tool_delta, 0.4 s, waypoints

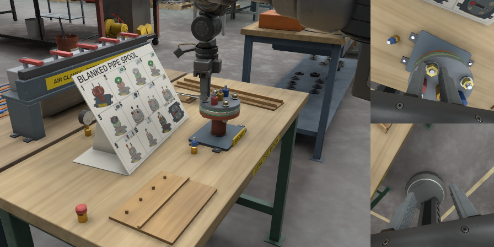R 552 222 1174, 0 100 0, 94 0 35, 57. L 62 390 1041, 0 100 0, 31 0 95, 23. Base. Camera 541, 0 42 91, 100 0 0

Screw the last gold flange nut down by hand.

R500500501 L499500501500500389500 B500500500
